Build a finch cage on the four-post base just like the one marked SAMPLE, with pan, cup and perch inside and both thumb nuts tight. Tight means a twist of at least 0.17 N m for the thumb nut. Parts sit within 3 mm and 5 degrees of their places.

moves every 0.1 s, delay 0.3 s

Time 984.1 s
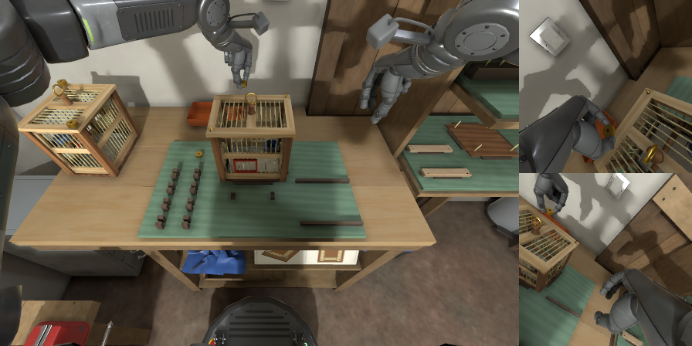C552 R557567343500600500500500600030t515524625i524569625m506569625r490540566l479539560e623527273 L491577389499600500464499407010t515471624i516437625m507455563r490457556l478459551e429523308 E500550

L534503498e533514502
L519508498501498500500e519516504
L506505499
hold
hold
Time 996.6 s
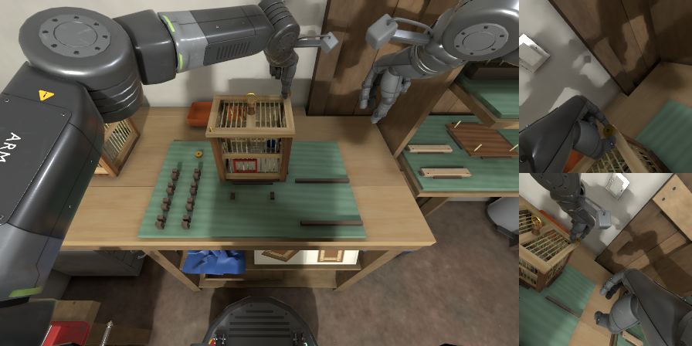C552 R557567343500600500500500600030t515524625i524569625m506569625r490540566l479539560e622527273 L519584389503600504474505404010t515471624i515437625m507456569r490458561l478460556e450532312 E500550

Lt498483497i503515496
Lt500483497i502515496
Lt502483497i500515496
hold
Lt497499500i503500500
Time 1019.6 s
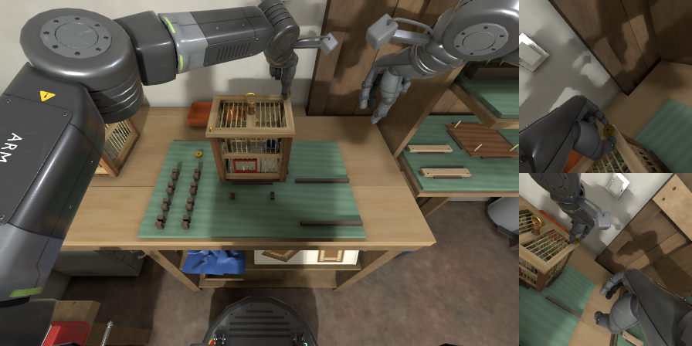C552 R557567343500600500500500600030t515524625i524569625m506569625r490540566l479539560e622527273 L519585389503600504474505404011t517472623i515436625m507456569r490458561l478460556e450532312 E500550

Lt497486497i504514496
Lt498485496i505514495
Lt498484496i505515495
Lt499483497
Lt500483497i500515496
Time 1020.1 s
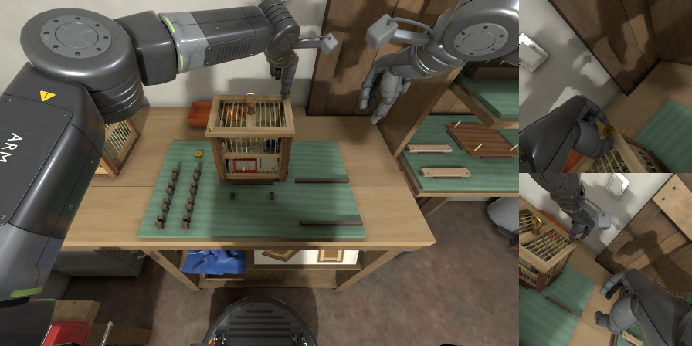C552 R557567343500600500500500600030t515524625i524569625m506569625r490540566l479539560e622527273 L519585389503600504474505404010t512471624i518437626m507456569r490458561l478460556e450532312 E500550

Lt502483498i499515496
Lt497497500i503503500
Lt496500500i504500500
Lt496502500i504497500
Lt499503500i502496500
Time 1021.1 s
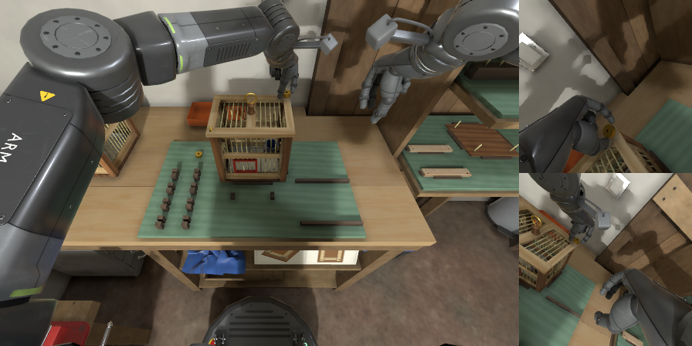C552 R557567343500600500500500600030t515524625i524569625m506569625r490540566l479539560e622527273 L519585389503600504474505404010t503470624i528436626m507456569r490458561l478460556e450532312 E500550

Lt502487497i500513497
Lt501485497i502515497
Lt497487497
Lt497487497i503514496
Lt496486497i503514496
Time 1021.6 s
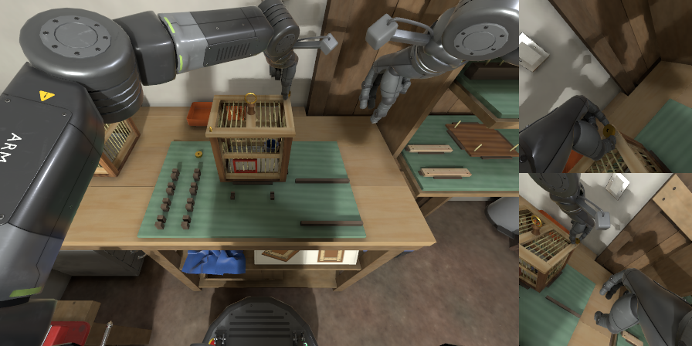C552 R557567343500600500500500600030t515524625i524569625m506569625r490540566l479539560e622527273 L519585389503600504474505404010t517471624i515436625m507456569r490458561l478460556e450532312 E500550

Li504515495
Lt498485496i504515495
Lt498484496i503515495
Lt500483497i502515496
Lt501483498i500515496
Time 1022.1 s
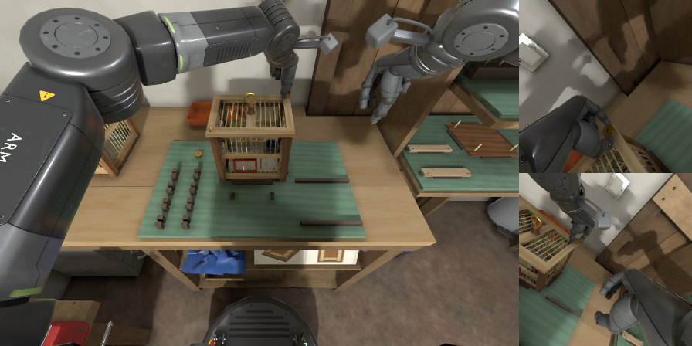C552 R557567343500600500500500600030t515524625i524569625m506569625r490540566l479539560e622527273 L519585389503600504474505404009t511470624i520437626m507456569r490458561l478460556e450532312 E500550

Li498515496
Lt497499500i503501500
Lt495502500i504498500
Lt497503500i503497500
Lt502506500i498494500
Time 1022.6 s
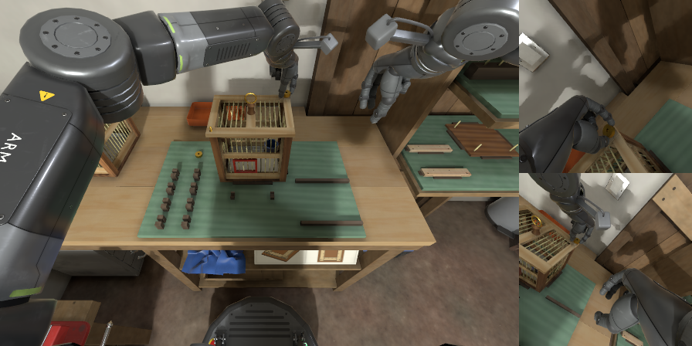C552 R557567343500600500500500600030t515524625i524569625m506569625r490540566l479539560e622527273 L519585389503600504474505404001t502465624i528442626m507456569r490458561l478460556e450532312 E500550

Lt510508500i491492500
Lt515508500i486493500
Lt514504500i488497500
Lt508497499i493503499
L499499499t503489498i498511498
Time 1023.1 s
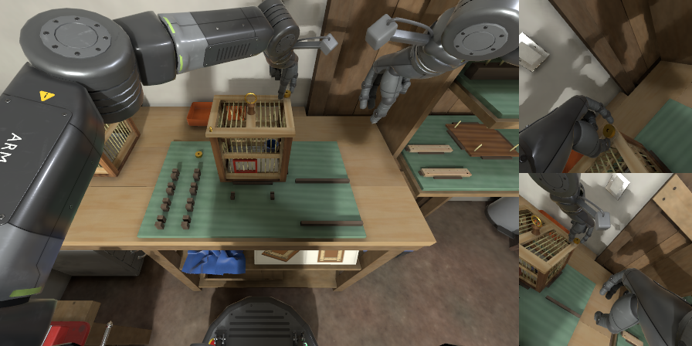C552 R557567343500600500500500600030t515524625i524569625m506569625r490540566l479539560e622527273 L519585389503600504474505404013t506472624i525434626m507456569r490458561l478460556e450532312 E500550

Lt501485497i501515497
Lt498487497i502514497
Lt497487497i503514496
Lt497487496
Lt497486496i504514495
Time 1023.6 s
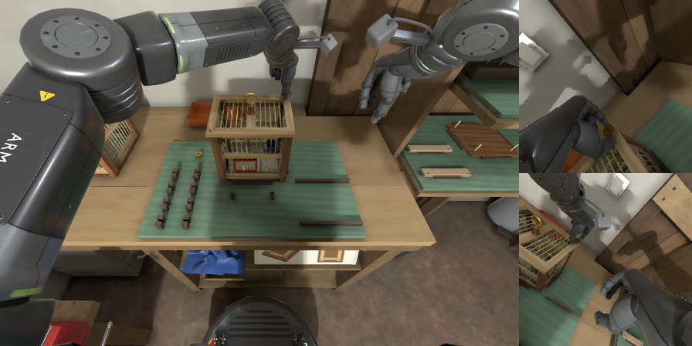C552 R557567343500600500500500600030t515524625i524569625m506569625r490540566l479539560e622527273 L519585389503600504474505404010t517471624i515437625m507456569r490458561l478460556e450532312 E500550

Lt497485496i504514495
Lt498484497i504515496
Lt499483497i503515496
Lt501483497i502515496
Lt502483497i499515495
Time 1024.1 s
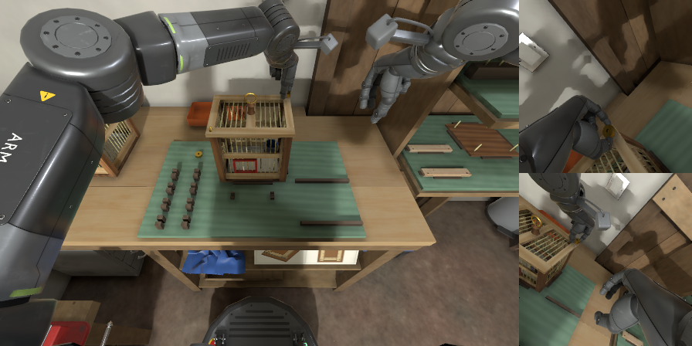C552 R557567343500600500500500600030t515524625i524569625m506569625r490540566l479539560e622527273 L519585389503600504474505404008t509470624i521438625m507456569r490458561l478460556e450532312 E500550

Lt497498500i503502500
Lt496501500i504499500
Lt496502500i504498500
Lt499504500i500496500
Lt507507500i494493500
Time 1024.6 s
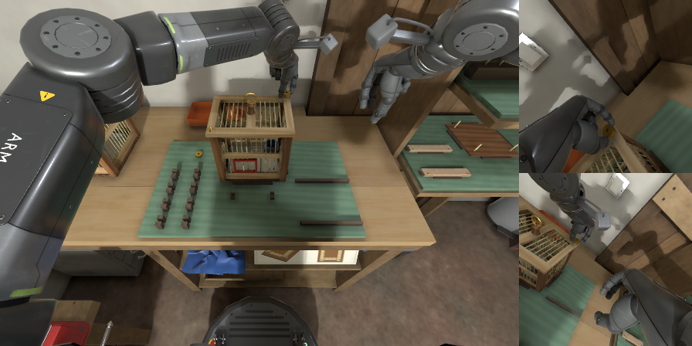C552 R557567343500600500500500600030t515524625i524569625m506569625r490540566l479539560e622527273 L519585389503600504474505404003t502466624i529442626m507456569r490458561l478460556e450532312 E500550

Lt513508500i487492500
Lt516506500i486494500
Lt511500499i491500499
Lt505492498i497508498
Lt502486497i501514497
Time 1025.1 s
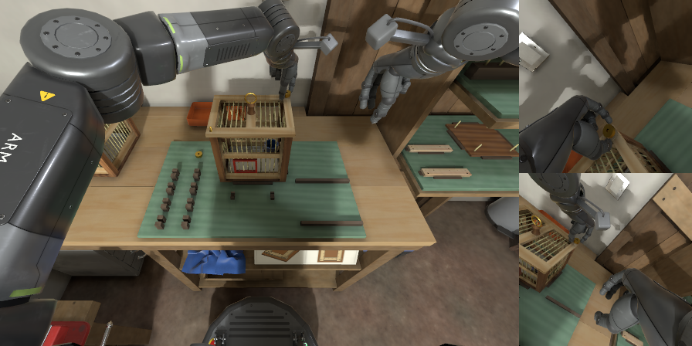C552 R557567343500600500500500600030t515524625i524569625m506569625r490540566l479539560e622527273 L519585389503600504474505404016t512475624i519432626m507456569r490458561l478460556e450532312 E500550

Lt500486497i501515497
Lt497487497i502514497
Li503514496
Lt496486497i504514496
Lt496485497i504514496
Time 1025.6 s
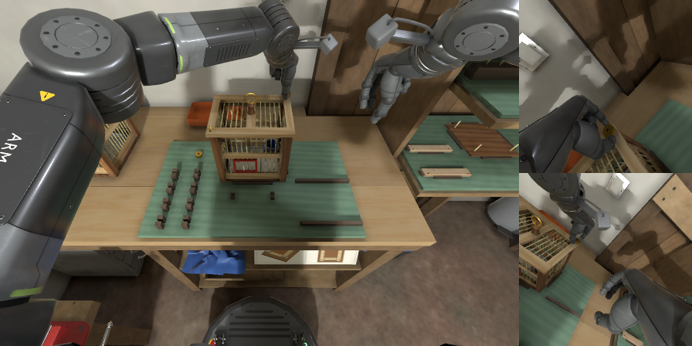C552 R557567343500600500500500600030t515524625i524569625m506569625r490540566l479539560e622527273 L519585389503600504474505404010t516471623i515437625m507456569r490458561l478460556e450532312 E500550

Lt497484497i504515496
Lt498483497i503515496
Lt500483497i502516495
Lt502483497
Li498515495
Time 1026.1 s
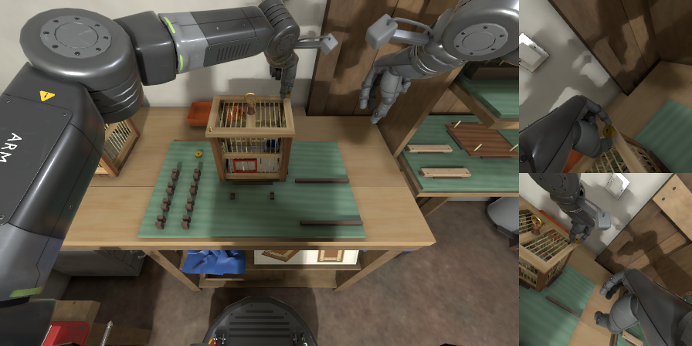C552 R557567343500600500500500600030t515524625i524569625m506569625r490540566l479539560e622527273 L519585389503600504474505404007t508469624i522438626m507456569r490458561l478460556e450532312 E500550

Lt497499500i504500500
Lt496502500i505498500
Lt497503500i502496500
Lt503507500i496493500
Lt510508500i489492500
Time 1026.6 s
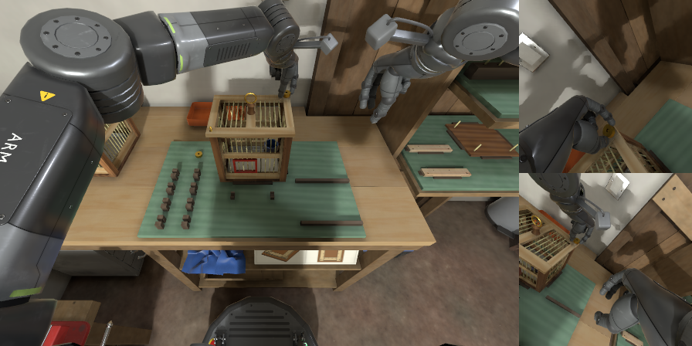C552 R557567343500600500500500600030t515524625i524569625m506569625r490540566l479539560e622527273 L519585389502600504474505404002t501466624i530442625m507456569r490458561l478460556e450532312 E500550

Lt516507500i486493500
Lt513503500i489498500
Lt507496499i494505499
L499499499t502488498i499512498
Lt501485497i502515497
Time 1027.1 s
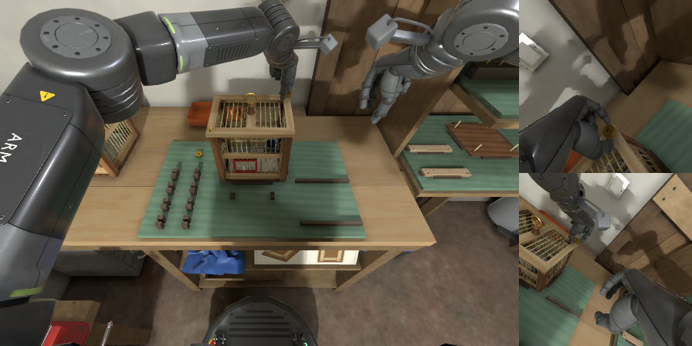C552 R557567343500600500500500600030t515524625i524569625m506569625r490540566l479539560e622527273 L519585389502600504474505404016t513474624i519432625m507456569r490458561l478460556e450532312 E500550

Lt498487497i503514497
Lt497487496i503514496
Lt497486496
Lt497486496i503514495
Lt497485496i504514495
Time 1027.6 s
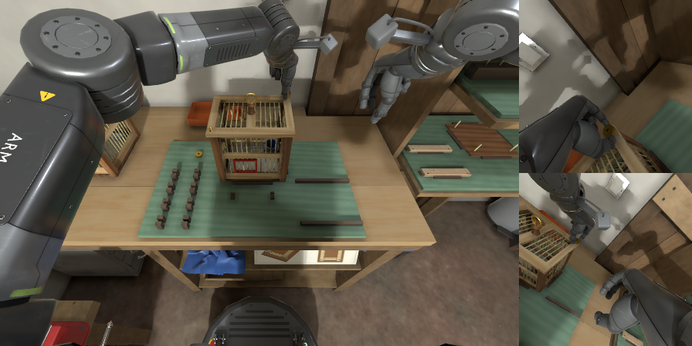C552 R557567343500600500500500600030t515524625i524569625m506569625r490540566l479539560e622527273 L519585389503600504474505404010t515471624i516437626m507456569r490458561l478460556e450532312 E500550

Lt498484497i504515496
Lt499483497i503515496
Lt501483498i501515496
Lt503483497i499515495
Lt497498500i503501500
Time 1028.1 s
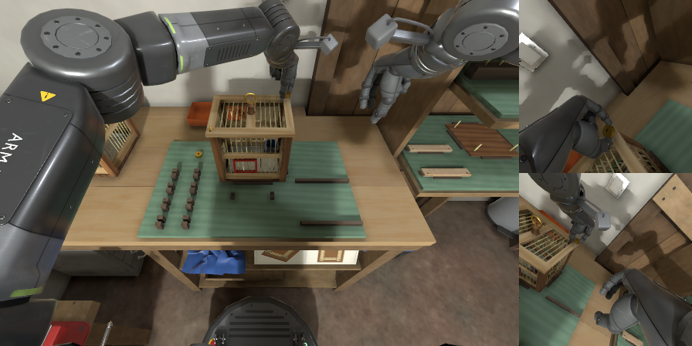C552 R557567343500600500500500600030t515524625i524569625m506569625r490540566l479539560e622527273 L519585389503600504474505404007t507469624i523439626m507456569r490458561l478460556e450532312 E500550

Lt496501500i505498500
Lt496502500i504497500
Lt501505500i499495500
Lt508508500i492493500
Lt514508500i486493500
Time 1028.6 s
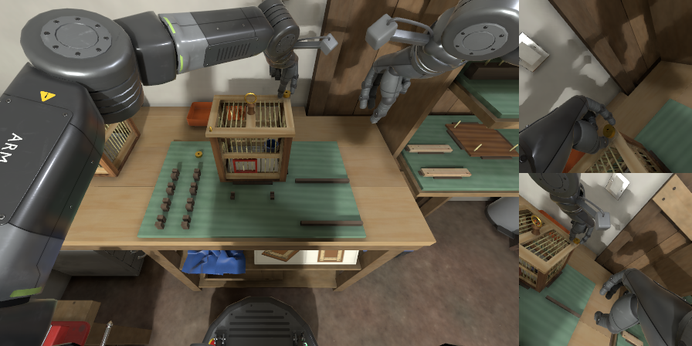C552 R557567343500600500500500600030t515524625i524569625m506569625r490540566l479539560e622527273 L519585389502600504474505404003t500466624i531441625m507456569r490458561l478460556e450532312 E500550

Lt515505500i487495500
Lt510499499i492502499
Lt505491498i498509498
Lt501485497i501515497
Lt497486497i502514497
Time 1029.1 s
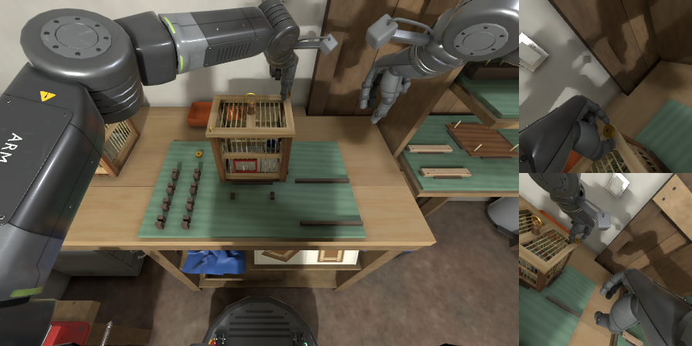C552 R557567343500600500500500600030t515524625i524569625m506569625r490540566l479539560e622527273 L519585389503600504474505404016t515475624i517432625m507456569r490458561l478460556e450532312 E500550

Li502514497
Li503514496
Lt498486496i504514495
Lt497485496i504514495
Lt497484497i504515496
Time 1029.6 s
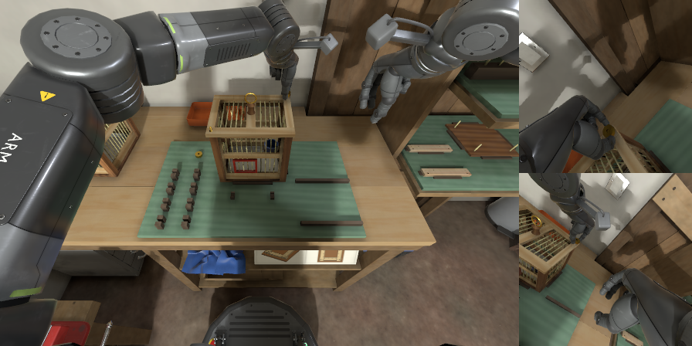C552 R557567343500600500500500600030t515524625i524569625m506569625r490540566l479539560e622527273 L519585389503600504474505404010t514471624i516437626m507456569r490458561l478460556e450532312 E500550

Lt498483497i503515496
Lt500483497i502515496
Lt502483497i499515495
Lt497497500i502502500
Lt496500500i503499500
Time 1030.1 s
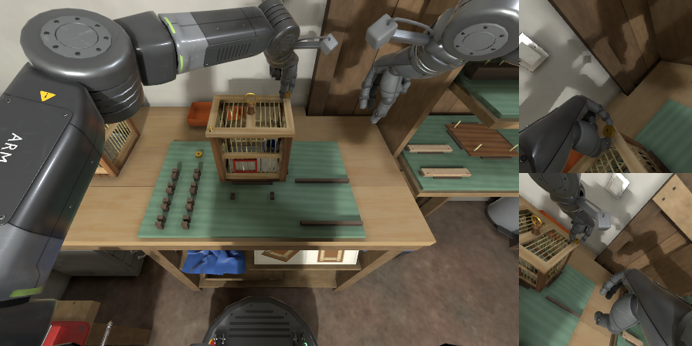C552 R557567343500600500500500600030t515524625i524569625m506569625r490540566l479539560e622527273 L519585389503600504474505404005t506468624i525440626m507456569r490458561l478460556e450532312 E500550

Lt496501500i505498500
Lt499503500i502496500
Lt505507500i495493500
Lt512508500i488492500
Lt515507500i485494500
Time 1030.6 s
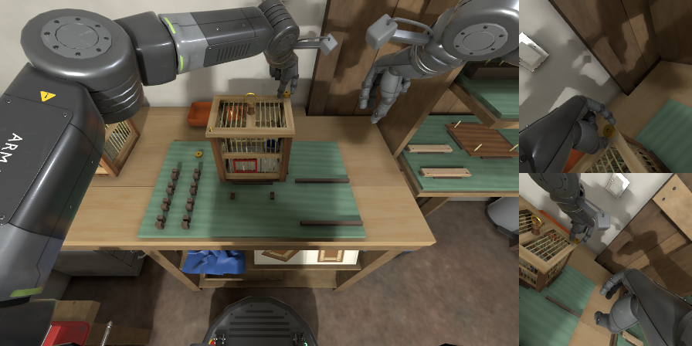C552 R557567343500600500500500600030t515524625i524569625m506569625r490540566l479539560e622527273 L519585389502600504474505404004t499467624i531441625m507456569r490458561l478460556e450532312 E500550

Lt512502500i490499500
Lt506494499i495507499
Lt502487497i500514497
Lt501485496i502515496
Lt498487497
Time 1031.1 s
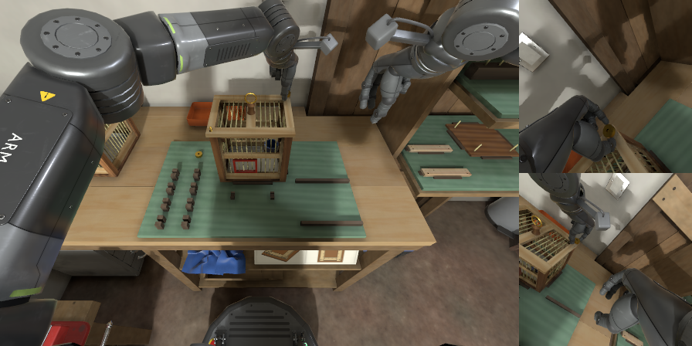C552 R557567343500600500500500600030t515524625i524569625m506569625r490540566l479539560e622527273 L519585389503600504474505404016t516475624i516433626m507456569r490458561l478460556e450532312 E500550

Lt497487497i503514496
Lt497486497i504514496
Lt497485497i504514496
Lt497484496i504515495
Lt498483496i503515495
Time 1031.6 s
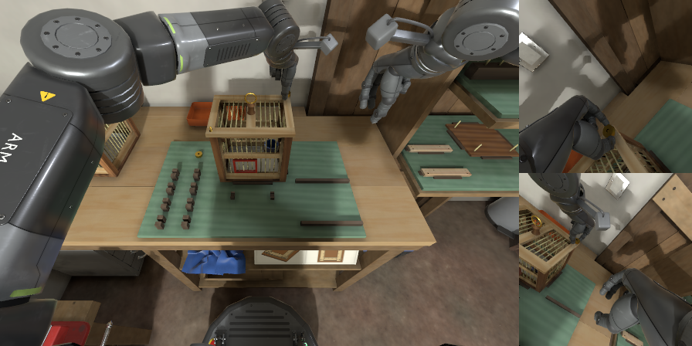C552 R557567343500600500500500600030t515524625i524569625m506569625r490540566l479539560e622527273 L519585389503600504474505404010t514471624i516437625m507456569r490458561l478460556e450532312 E500550

Lt500483497i502515496
Li500515496
Lt503484498i498515496
Lt497498500i503501500
Lt495501500i504498500
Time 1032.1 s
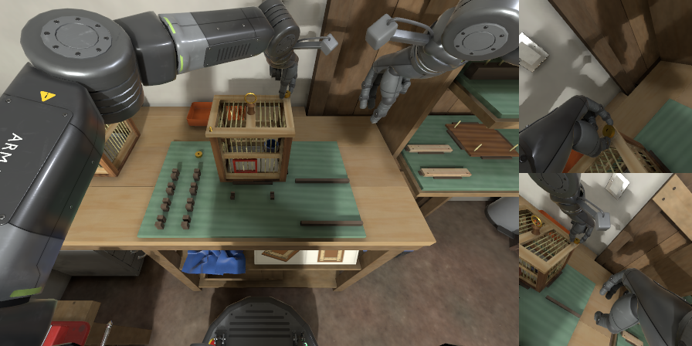C552 R557567343500600500500500600030t515524625i524569625m506569625r490540566l479539560e622527273 L519585389503600504474505404004t505467624i526441625m507456569r490458561l478460556e450532312 E500550

Lt497503500i504497500
L499500499t502506500i498494500
Lt510508500i491492500
Lt515507500i486493500
Lt514504499i488497499
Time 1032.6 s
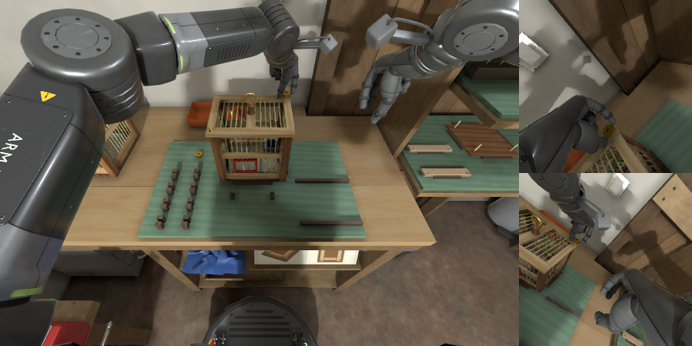C552 R557567343500600500500500600030t515524625i524569625m506569625r490540566l479539560e622527273 L519585389502600504474505404005t499467624i531440626m507456569r490458561l478460556e450532312 E500550

Lt508497499i493503499
Lt503490498i498510498
Lt501485497i501515497
Lt498487497i502514497
Lt497487497
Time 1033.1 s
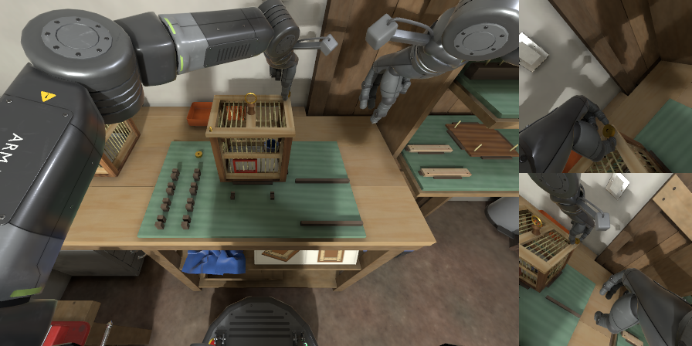C552 R557567343500600500500500600030t515524625i524569625m506569625r490540566l479539560e622527273 L519585389503600504474505404013t516473623i515435625m507456569r490458561l478460556e450532312 E500550

Lt497487497i504514496
Lt497486497
Lt497485496i504514495
Lt498484496i504515495
Lt499483497
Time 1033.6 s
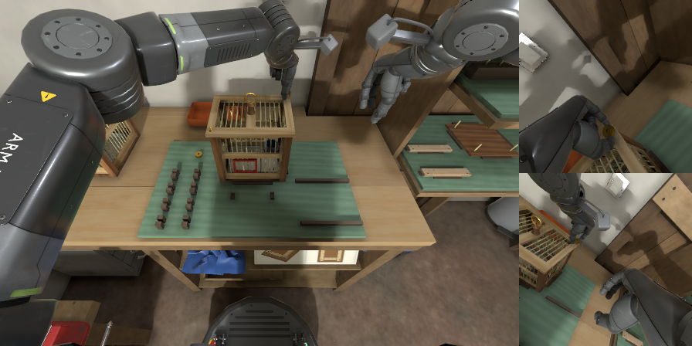C552 R557567343500600500500500600030t515524625i524569625m506569625r490540566l479539560e622527273 L519585389503600504474505404010t513471624i517437626m507456569r490458561l478460556e450532312 E500550

Lt501483497i502515496
Lt502483498i499515496
Lt497497500i503502500
Lt496500500i504499500
Lt496502500i504497500
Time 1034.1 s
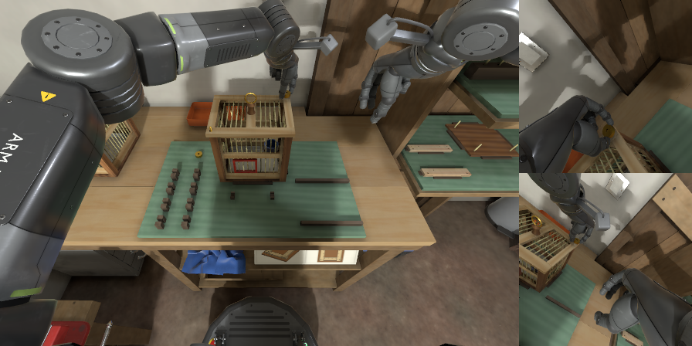C552 R557567343500600500500500600030t515524625i524569625m506569625r490540566l479539560e622527273 L519585389503600504474505404003t504467624i527441625m507456569r490458561l478460556e450532312 E500550

Lt500504500i501495500
Lt507507500i494493500
Lt514508500i487492500
Lt515506500i485495500
Lt510501499i490500499
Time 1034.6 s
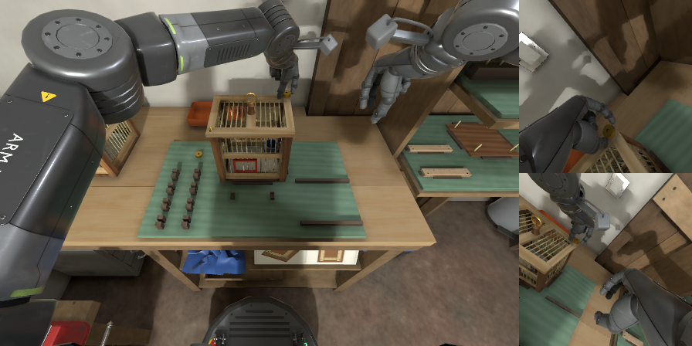C552 R557567343500600500500500600030t515524625i524569625m506569625r490540566l479539560e622527273 L519585389502600504474505404007t500468624i531438625m507456569r490458561l478460556e450532312 E500550

Lt505493498i497508498
Lt502486497i501514497
Lt501485497i502515497
Lt497487497
Lt497487497i503514497
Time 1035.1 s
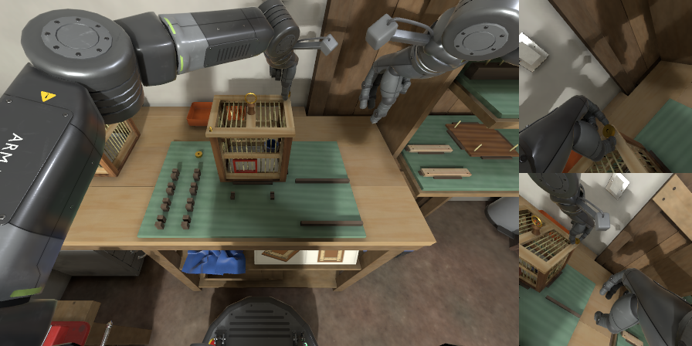C552 R557567343500600500500500600030t515524625i524569625m506569625r490540566l479539560e622527273 L519585389503600504474505404012t517472623i515436624m507456569r490458561l478460556e450532312 E500550

Lt496486497i504514496
Lt497485496i505514495
Lt497484496i504515495
Lt499483497i503515496
Lt500483497i501515496
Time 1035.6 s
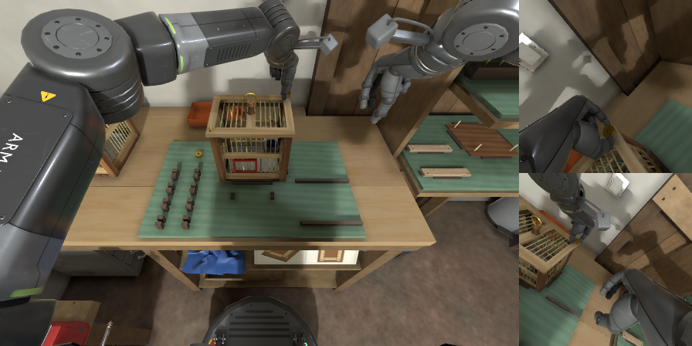C552 R557567343500600500500500600030t515524625i524569625m506569625r490540566l479539560e622527273 L519585389503600504474505404010t512471624i518437626m507456569r490458561l478460556e450532312 E500550

Lt502483498i500515496
hold
Lt496499500i503500500
Lt495501500i504497500
Lt497503500i503496500
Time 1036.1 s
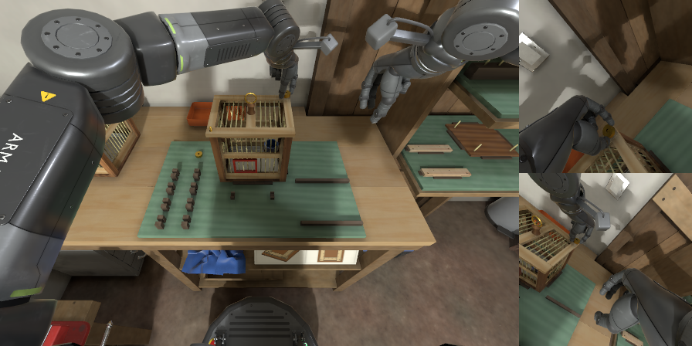C552 R557567343500600500500500600030t515524625i524569625m506569625r490540566l479539560e622527273 L519585389503600504474505404003t504466624i528442626m507456569r490458561l478460556e450532312 E500550

Lt504506500i497493500
Lt511508500i489492500
Lt515508500i485493500
Lt512503499i488498499
Lt507496499i494505499
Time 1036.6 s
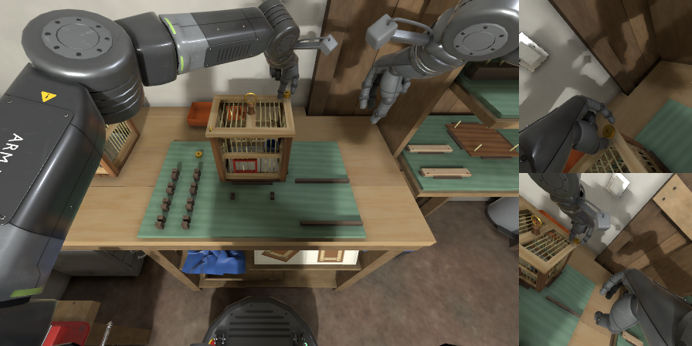C552 R557567343500600500500500600030t515524625i524569625m506569625r490540566l479539560e622527273 L519585389502600504474505404009t502470624i529437626m507456569r490458561l478460556e450532312 E500550

Lt503488498i500512498
Lt501485497i502515497
Lt498486497i502514497
Li503514496
Lt497486496
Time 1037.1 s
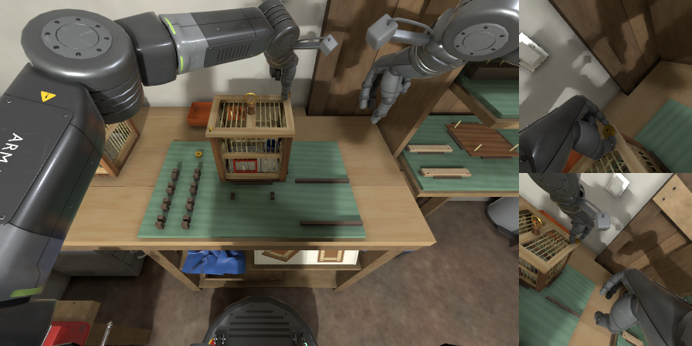C552 R557567343500600500500500600030t515524625i524569625m506569625r490540566l479539560e622527273 L519585389503600504474505404011t516472624i515436625m507456569r490458561l478460556e450532312 E500550

Lt497485496i504514495
Lt496484496i504515495
Lt496483496i504515495
Lt497482497i503515496
Lt498482497i501515496
Li499515496
